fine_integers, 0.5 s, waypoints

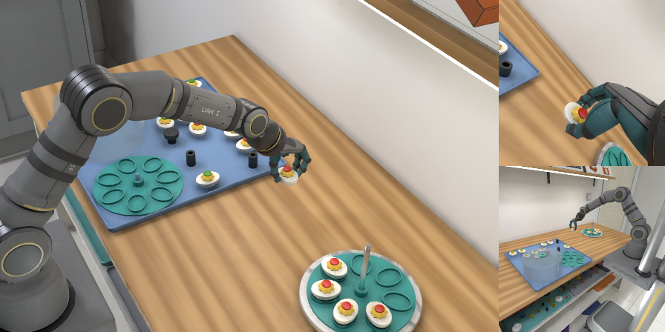R 616 57 109, 0 0 -100, 100 1 0, 33, tips 13 16 104, 20 61 105, 6 62 105. Base. Camera 11 -833 1021, 38 67 -64, 87 -50 0
61566,5692,10853,-22053,-22366,-38,3317,1294,1550,10445,2000,6089,10545,563,6164,10522,0,0,0

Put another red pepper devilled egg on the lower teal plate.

63569,-7395,9789,-25558,-18210,-78,3077,1299,1680,10438,1992,5995,10536,559,6068,10462,-1,-7,0
